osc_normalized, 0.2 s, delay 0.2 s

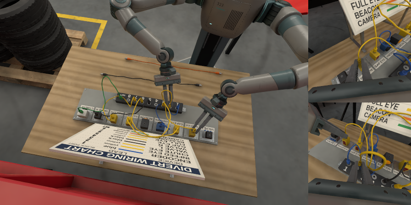R 698 -127 934, 60 37 -71, 52 -85 0, 13. L 780 42 939, 67 -23 -70, -31 -95 1, 13. Base. Camera 1068 -90 1773, -38 -13 -92, -37 93 2

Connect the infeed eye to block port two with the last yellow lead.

[-0.043, 0.014, 0.003, 0.000, 0.000, 0.000, 1.00, 0.000, 0.000, 0.000, 0.000, 0.000, 0.000, 1.00, 0.000, 0.000, 0.000]
